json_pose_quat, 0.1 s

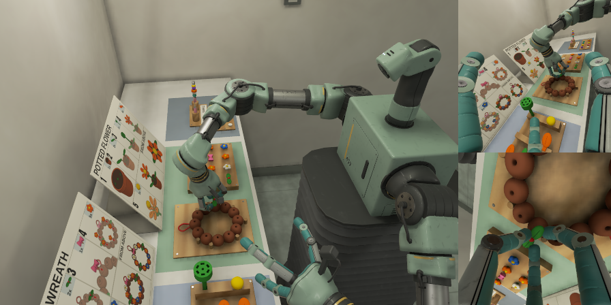R 510 -73 58, -23 -21 -95, 97 -2 -23, 19, tips 0 -13 147, 18 10 146, -17 9 146. L 407 291 294, 52 -85 -7, -82 -52 23, 142, tips 0 82 147, 71 -41 147, -71 -41 147. Base. Camera 515 683 871, -6 -77 -63, -100 9 -1
{"right": {"position": [0.510, -0.073, 0.058], "rotation": [0.007, -0.696, -0.700, 0.159], "gripper": 0.019, "thumb": [0.000, -0.013, 0.147], "index": [0.018, 0.010, 0.146], "middle": [-0.017, 0.009, 0.146]}, "left": {"position": [0.407, 0.291, 0.294], "rotation": [0.400, 0.674, -0.283, 0.552], "gripper": 0.142, "thumb": [0.000, 0.082, 0.147], "index": [0.071, -0.041, 0.147], "middle": [-0.071, -0.041, 0.147]}, "base": [0.000, 0.000, 0.000]}

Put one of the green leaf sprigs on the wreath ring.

{"right": {"position": [0.510, -0.073, 0.063], "rotation": [0.008, -0.698, -0.703, 0.136], "gripper": 0.020, "thumb": [0.000, -0.014, 0.147], "index": [0.019, 0.010, 0.146], "middle": [-0.018, 0.009, 0.146]}, "left": {"rotation": [0.400, 0.674, -0.284, 0.552]}}
